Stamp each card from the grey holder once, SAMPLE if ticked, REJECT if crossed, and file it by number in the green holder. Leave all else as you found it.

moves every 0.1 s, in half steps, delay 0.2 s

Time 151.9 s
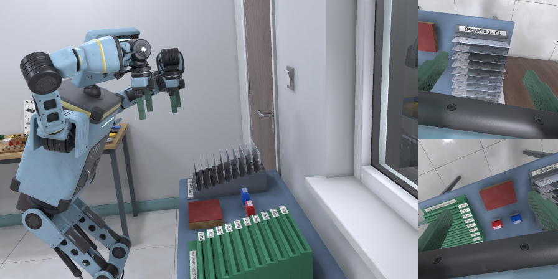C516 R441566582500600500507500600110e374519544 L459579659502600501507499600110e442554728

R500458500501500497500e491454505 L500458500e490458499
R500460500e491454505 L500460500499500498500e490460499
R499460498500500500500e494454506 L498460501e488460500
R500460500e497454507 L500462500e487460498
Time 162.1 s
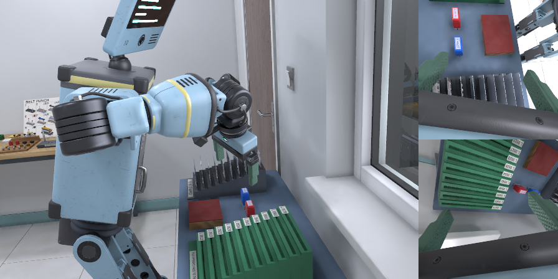C516 R508591484501589546435466568110e440545421 L507600632482573435403498524110e451587699

R478536553521474485500e496572498
R481528551519478484500e496566500
R484520544515480486500e499556503
R487512536512484488500e500542504
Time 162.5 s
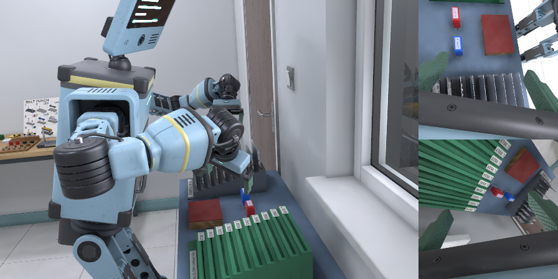C516 R503601496501579561418466546110e438561420 L507600632482573435403497524110e452587699

R490510527509490492500
R493506516507494496500
R497502507
hold
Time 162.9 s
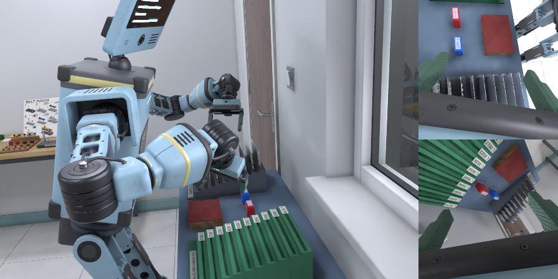C516 R500603504500574567411469534110e438569421 L507600632482573435403498524110e451587699

hold
R504504514497500499460e515518505 L500500500493526476460
R506508529497498499460e529544513 L500500500486554453460
R508510544495496499460 L500500500486562445460
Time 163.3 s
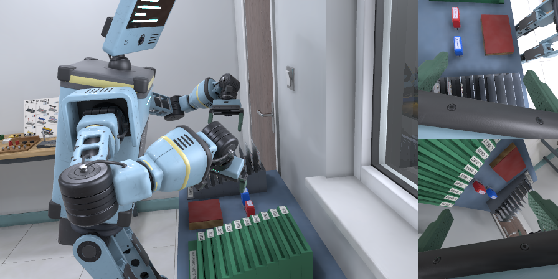C516 R500604504500574568411469533110e440570421 L507600632482573434404500527109e451588698

R512514558490492499466 L500500500486562445460
R513516569488490500500 L500500500483562445460
R515520580486490499500 L503500501483568440460
R517522588483488499500 L501500502482574434500
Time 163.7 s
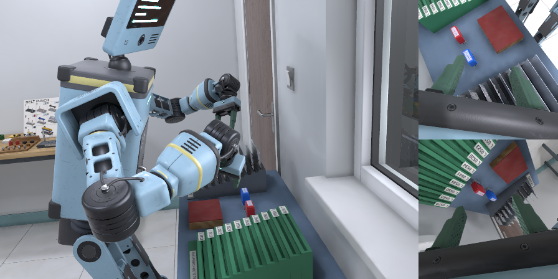C516 R502606516497577563409472530055e454587430 L507600632481573435434540564052e452591696

R519526591482486497500 L500502500480578431500
R519530591479486496500 L498502501481576432500
R521532590479486496500 L491510508488546461500e487502505
R521532590479486496500 L483518519497510490500e467482527
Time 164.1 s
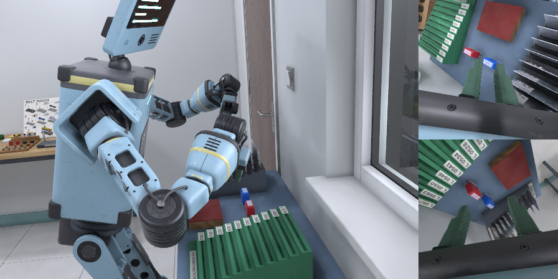C516 R506612535493585552406477524055e475598449 L507600632482573434503567574019e453595694

R520534588479486496500 L477526528500488512500e454480532
R520534588479486496500 L472532531499480522500
R521536585478486494500 L472534531498476524500
R522538584480484493500 L475532531499472526500
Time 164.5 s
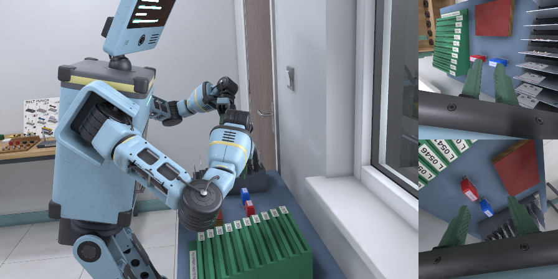C516 R510619555490593536403483517055e491600472 L503604636481572433511570571019e444592700

R522540584479484492500 L475530529499472526500
R522540584479486492500 L475530529499472526500
R522542584480486491500 L477530528499474526500e459488513
R522546584482484490500 L478528529501472525500e461486512
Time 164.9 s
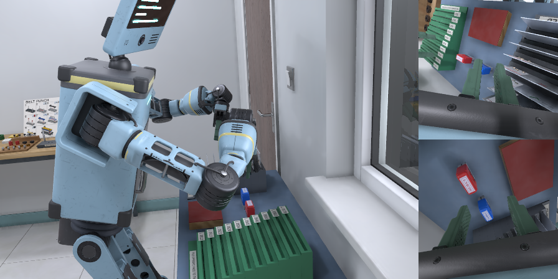C516 R515628574492598518401490507055e499597496 L498612643482567428483570570019e433588704

R522550580484486489500 L477528528501472525500
R519554575485488490500 L475528529501472525500
R514550559491492493500 L477526528500472523500
R510542540497496495500 L477526528500472523500
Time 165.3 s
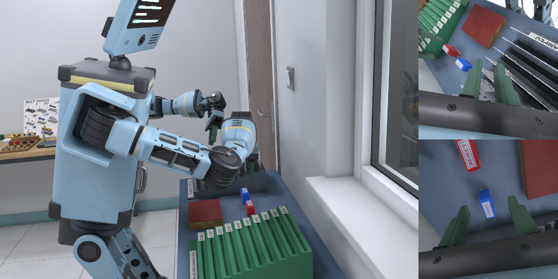C516 R520638592498600503400498497055e499593519 L492618649484564425455564563019e424584707

R507528519 L477526528501472525500
L477524528503472524500
R500502500500500500500 L479522527503472521500e475460508
L479522527503472521500e469496500
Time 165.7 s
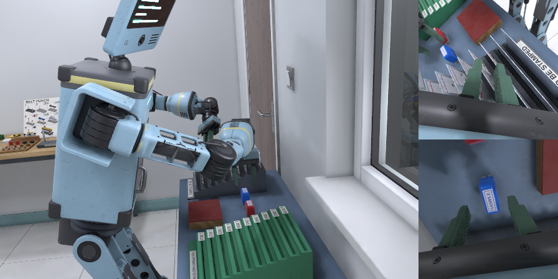C516 R522646599500600500400500494055e497594525 L487624656489561422432553551019e418573710

L475524529503472524500
L475522531503470524500
L476520530504470523500
L475520529506470522500
